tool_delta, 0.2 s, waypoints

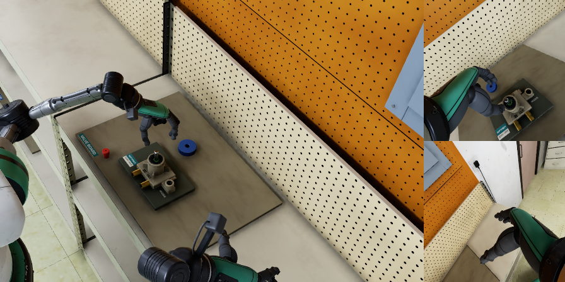R 135 827 471, 29 56 78, 82 28 -51, 96, tips 15 -12 123, 21 106 124, 4 106 125, -13 107 122, -28 104 102. L -57 1090 982, 11 98 -14, -91 4 -41, 60, tips 15 -9 125, 24 -85 126, 6 -85 125, -10 -41 66, -22 -40 59. Base. Camera 1261, 6 74 67, 100 -8 0

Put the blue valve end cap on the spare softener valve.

R500500500 L481464515497505504516t500507500i500492500m500492500r500500500l501501501 B500500500
